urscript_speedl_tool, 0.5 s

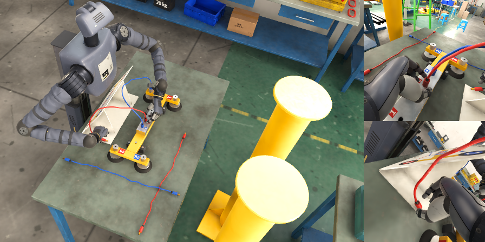R -298 1610 1124, 17 96 21, 7 -22 97, 16, tips 15 25 125, 15 69 126, 6 44 74, -10 40 66, -21 39 60. L -48 1537 1228, -62 69 -36, -50 0 86, 15, tips 15 -26 124, 15 -68 126, 7 -43 74, -10 -41 65, -21 -39 59. Base. Camera 2478, 8 78 62, 99 -11 0

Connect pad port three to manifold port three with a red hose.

speedl(in_tool([-0.002, -0.001, 0.036, 0.00, 0.00, -0.01]), a=5) # right
rq_move(212) # right
set_thumb([0.000, 0.000, 0.000]) # right
set_index([0.000, 0.000, 0.000]) # right
set_middle([0.000, 0.000, 0.000]) # right
set_ring([0.000, 0.000, 0.000]) # right
set_little([0.000, 0.000, 0.000]) # right
speedl(in_tool([0.000, 0.000, 0.000, 0.00, 0.00, 0.00]), a=5) # left
rq_move(216) # left
set_thumb([0.000, 0.000, 0.000]) # left
set_index([0.000, 0.000, 0.000]) # left
set_middle([0.000, 0.000, 0.000]) # left
set_ring([0.000, 0.000, 0.000]) # left
set_little([0.000, 0.000, 0.000]) # left
set_base([0.000, 0.000, 0.000])
